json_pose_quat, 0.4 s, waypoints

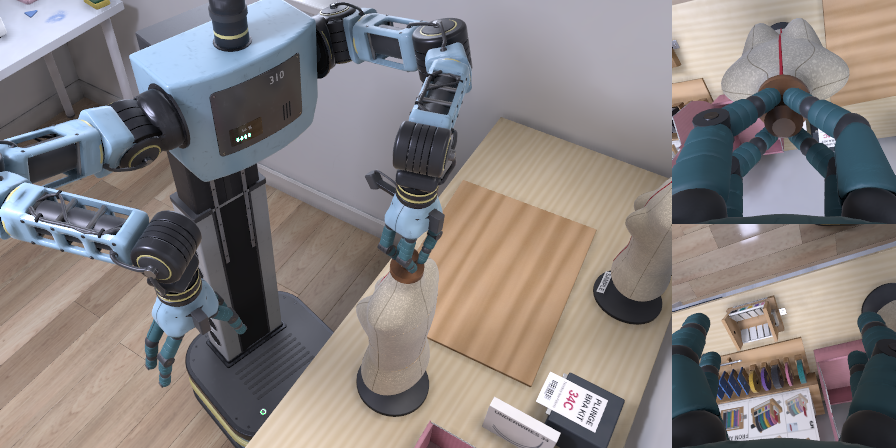R 409 -347 1185, 0 0 -100, 0 100 0, 112, tips 19 -66 131, 19 66 131, -19 66 131, -19 -66 131. L 512 -10 1215, 0 0 -100, -8 100 0, 1, tips 19 7 131, 19 -11 132, -19 -12 133, -19 11 133. Base. Camera 924 -525 1996, -51 45 -74, 66 75 0
{"right": {"position": [0.409, -0.347, 1.185], "rotation": [0.001, -0.001, -1.000, 0.000], "gripper": 0.112, "thumb": [0.019, -0.066, 0.131], "index": [0.019, 0.066, 0.131], "middle": [-0.019, 0.066, 0.131], "ring": [-0.019, -0.066, 0.131]}, "left": {"position": [0.512, -0.010, 1.215], "rotation": [0.002, 0.038, -0.999, -0.001], "gripper": 0.001, "thumb": [0.019, 0.007, 0.131], "index": [0.019, -0.011, 0.132], "middle": [-0.019, -0.012, 0.133], "ring": [-0.019, 0.011, 0.133]}, "base": [0.000, 0.000, 0.000]}

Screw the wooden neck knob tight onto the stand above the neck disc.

{"right": {"rotation": [0.000, -0.001, -1.000, 0.000]}, "left": {"position": [0.512, -0.010, 1.214], "rotation": [0.003, -0.138, -0.990, -0.002], "gripper": 0.000, "thumb": [0.016, 0.011, 0.132], "index": [0.019, 0.000, 0.126], "middle": [-0.018, -0.004, 0.130], "ring": [-0.018, 0.000, 0.128]}}
